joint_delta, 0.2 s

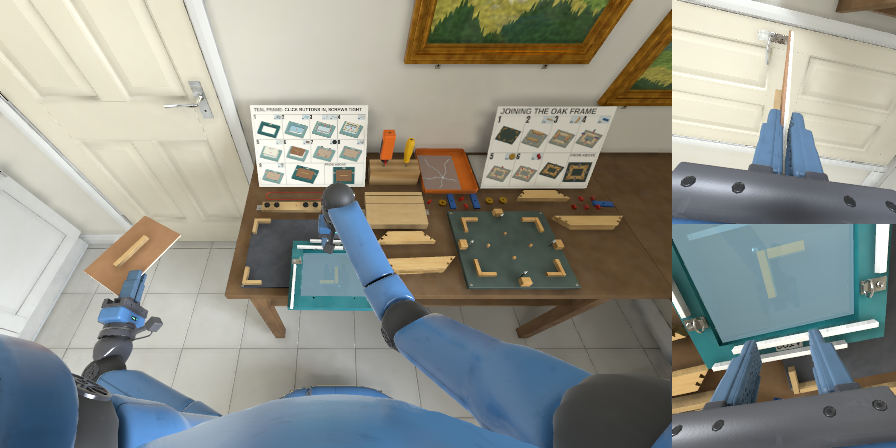R joints -24 26 75 1 -99 26, 557 3 103, 4 4 -100, 3 100 4, 50. L joints 67 -10 96 92 -62 -4, 414 502 179, 100 9 -1, -1 -1 -100, 10. Torso joints 711. Base. Head 0 55. Camera 103 0 856, 57 0 -82, 0 -100 0

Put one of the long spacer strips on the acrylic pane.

R506502488501513629463 L500500499503500497490 B500500500 E499500
